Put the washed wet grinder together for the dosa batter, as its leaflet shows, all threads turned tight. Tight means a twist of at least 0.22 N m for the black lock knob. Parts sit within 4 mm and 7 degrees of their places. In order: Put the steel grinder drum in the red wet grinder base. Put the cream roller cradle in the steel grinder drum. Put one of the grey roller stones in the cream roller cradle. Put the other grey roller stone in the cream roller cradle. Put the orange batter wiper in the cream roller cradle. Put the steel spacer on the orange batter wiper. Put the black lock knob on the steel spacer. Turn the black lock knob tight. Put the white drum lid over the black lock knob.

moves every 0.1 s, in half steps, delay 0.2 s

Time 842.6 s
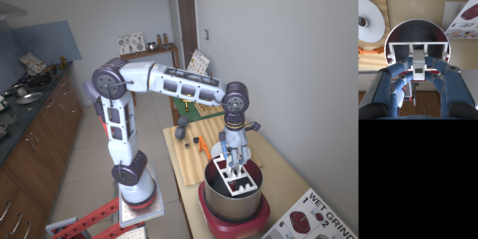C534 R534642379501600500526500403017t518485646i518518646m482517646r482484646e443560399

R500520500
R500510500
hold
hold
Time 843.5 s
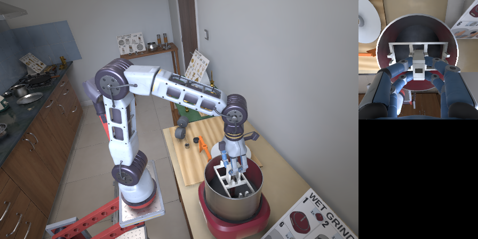C534 R534651379501600500526499403017t518485646i518518646m482517646r482484646e444561399

R500512500502500499500
R500514500
R500516500
R500514500
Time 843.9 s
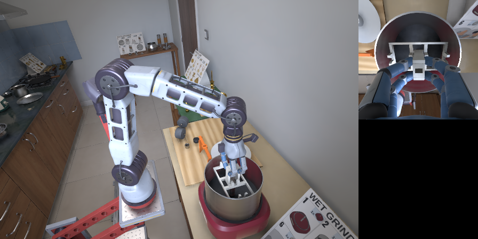C534 R533654379501600500526500403017t518485646i518518646m482517646r482484646e445561398

R500512500
R500510500
R500506500
hold
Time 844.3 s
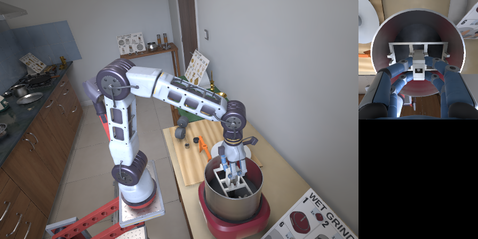C534 R533657379501600500526500403017t518485646i518518646m482517646r482484646e446561398

hold
R500510500
R500522500
R500532500
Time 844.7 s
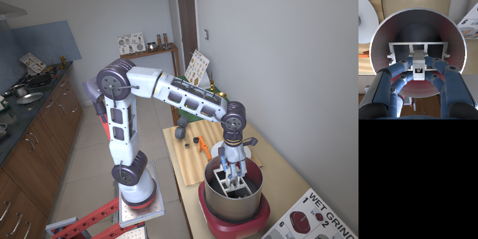C534 R533657379501600500526500403017t518485646i518518646m482517646r482484646e446561398

R500536500
R502532499
R500522500
R498514501
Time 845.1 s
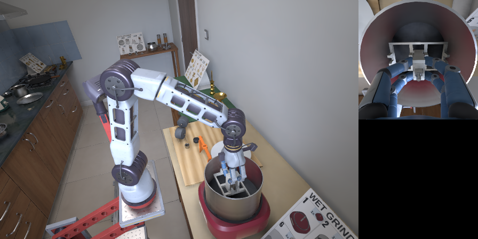C534 R533665379501600500526500403017t518485646i518518646m482517646r482484646e448561398

R500512500
hold
R500502500
hold
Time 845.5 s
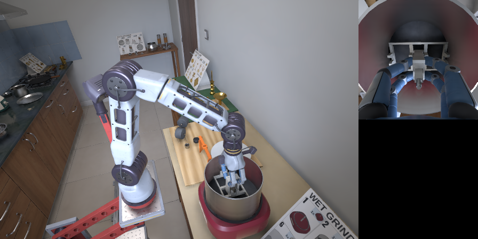C534 R533668379501600500526500403017t518485646i518518646m482517646r482484646e450562397

hold
Rt500525487i500463479m500465481r500534480
Rt500509496i500486495m500487495r500513495
Rt500499500i500500501m500500501r500500501
Ri500501500m500501500r500499500
hold
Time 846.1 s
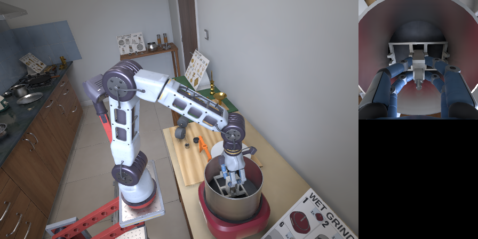C534 R533668379501600500526500403019t518484646i518518646m482518646r482484646e450562397

Rt500500499i500500499m500500499r500500499
R500490500t500498499i500502499m500502499r500498499
R500476500t500492500i500506500m500506500r500494500
R500454500t500488500i500510500m500511500r500489500
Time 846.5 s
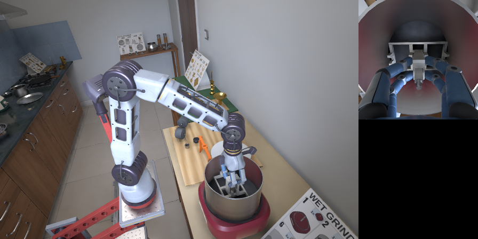C534 R533668379501600500526500403023t518482646i518521647m482520646r482482646e450562397

R500438500t500488501i500511501m500512501r500487501
R500428500t500489500i500512500m500512500r500487500
R499430504t500490500i500512500m500512500r500488500
R493442525500496500500t500489500i500512500m500512500r500488500
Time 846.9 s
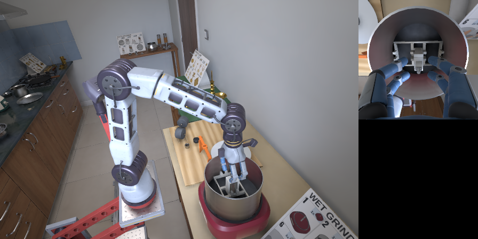C534 R533657379502600500526500403045t518470647i518530647m482531646r482471646e446561398

R485458550500492500500t500489500i500512500m500512500r500488500
R478476575501488502500t500488500i500512500m500512500r500488500
R470492592501486502500t500488500i500512500m500512500r500488500
R469504601500486500500i500508500m500508500
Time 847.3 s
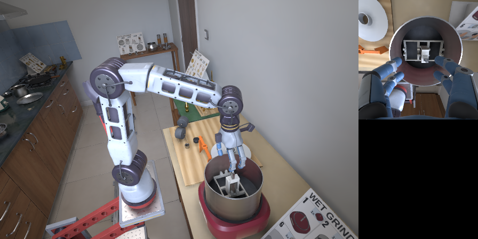C534 R531645386502600500530500404072t518457647i518544647m482544647r482457646e440560400

R467508603500486500500m500504500
R469514603501484502500
R469518603502484501500
R469522603502482499500
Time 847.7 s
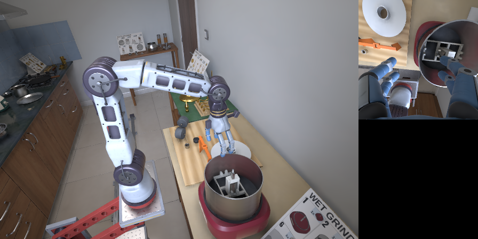C534 R524646408501600499540499408091t518447647i518554647m482554647r482447647e432559403

R467522601502482499500
R469524601502482501500
R471526600502482501500
R471528602502482501500
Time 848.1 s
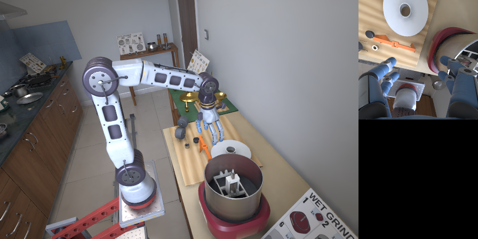C534 R517651430501600500552499414092t518446647i518554647m482554647r482447646e430559404

R469528601502480501500
R469530601502480499500
R469530601502480499500
R471530600502480501500
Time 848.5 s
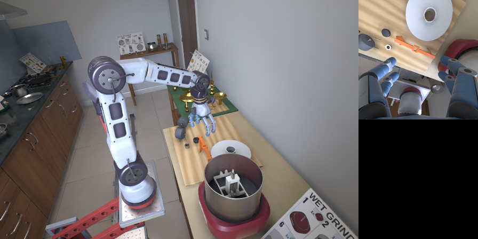C534 R510657452501600500563500423092t518446647i518554647m482554647r482447646e433559407

R471532600502482501500
R471534600502482501500
R471532600501480502500
R471534600500480500500
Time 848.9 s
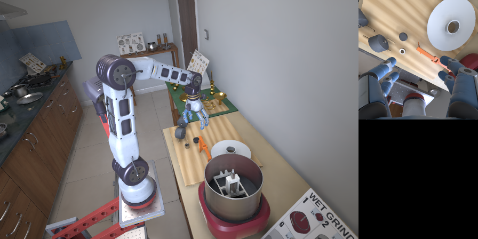C534 R503663474500600500574500432092t518446647i518554647m482554647r482447646e439560414

R471534600502482499500
R470534598502482501500
R470536598502482501500
R470536598502484499500
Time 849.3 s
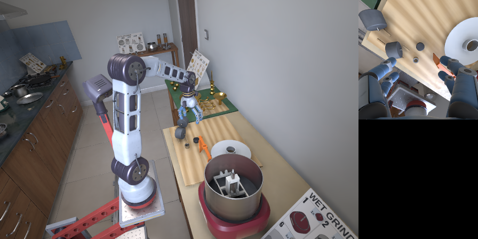C534 R496671496500600500583500444092t518446647i518554647m482554647r482447646e445563427

R470536598502484499500
R470538596502484501500
R471538594501484502500
R474536589500486500500
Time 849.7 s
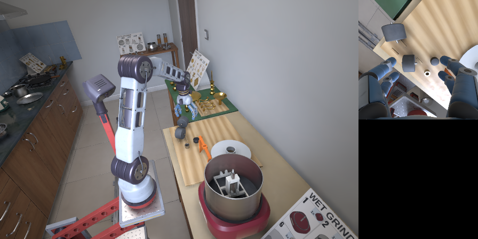C534 R489679517500600500589500455092t518446647i518554647m482554647r482447646e449569442

R475534580502490499500
R481526564502492499500
R485520548502494499500
R489516532502496501500
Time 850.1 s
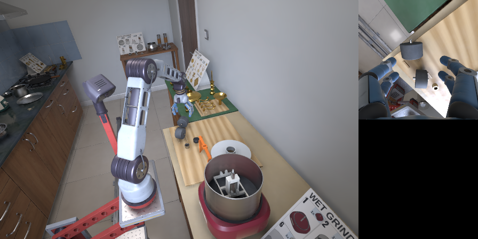C534 R484686535500600500593500463092t518446647i518554647m482554647r482447646e451578458

R493510521501496502500
R499504511500498500500
hold
hold
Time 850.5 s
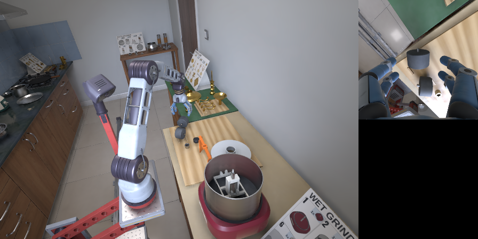C534 R482689542500600500594500467092t518446647i518554647m482554647r482447646e451582464

hold
R499512496
R499526490
R499544490
R500558494
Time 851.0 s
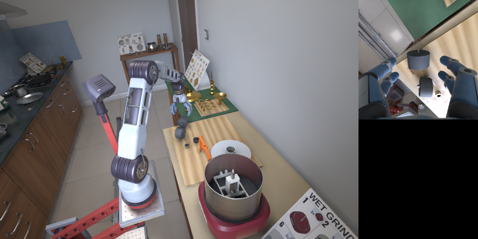C534 R482690542500600500594500466092t518446647i518554647m482554647r482447646e451582464

R499558498
R499546498
R500534500
R500522500
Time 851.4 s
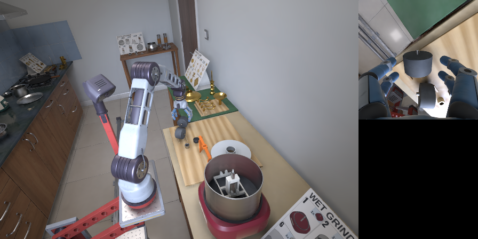C534 R482701540500600500594500466092t518446647i518554647m482554647r482447646e452585467

R500512500
hold
hold
hold
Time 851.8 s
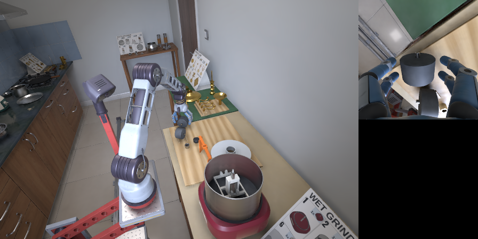C534 R481706540500600500594500466092t518446647i518554647m482554647r482447646e453587469

Rt500507500i500498500m500497500r500504500
Rt500508500i500496500m500495500r500505500
Rm500495500r500505500
Rt500502500i500496500m500495500r500505500
Rt500499500i500496500m500495500r500505500
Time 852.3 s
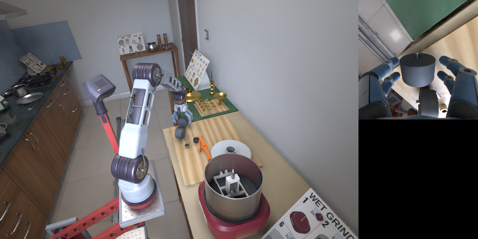C534 R482706540500600500594500466083t518453647i518551647m482551647r482450646e453587469

Rt500499500i500496500m500495500r500505500
Rt500501500i500496500m500495500r500505500
Rt500503500i500496500m500495500r500505500
Rt500503500i500496500m500495500r500500501
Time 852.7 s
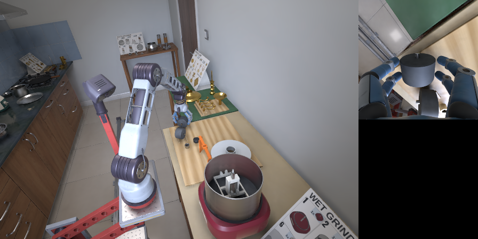C534 R482706540500600500594500466078t518453647i518547647m482545647r482455646e453587469

Rt500504500i500496500m500499500r500499500
Rt500499500i500495500m500501500
Rt500501500i500500499m500499500
Rt500514498i500481497m500479497r500521497
Rt500529494i500461490m500459489r500540490
Rt500539489i500448481m500448480r500553481
Rr500551482
hold
